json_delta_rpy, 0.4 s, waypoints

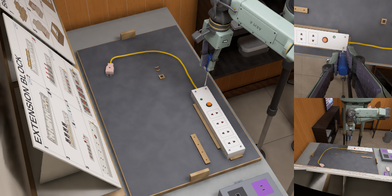R 534 1 174, 13 3 -99, 19 -98 -1, 14. Base. Camera 972 861 1124, -17 -63 -76, -96 28 -2

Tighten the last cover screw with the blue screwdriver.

{"arm": {"position": {"x": -0.9, "y": 0.3, "z": 0.6}, "rotation": {"roll": -0.1, "pitch": 0.0, "yaw": 50.5}, "grip": 0.04}}
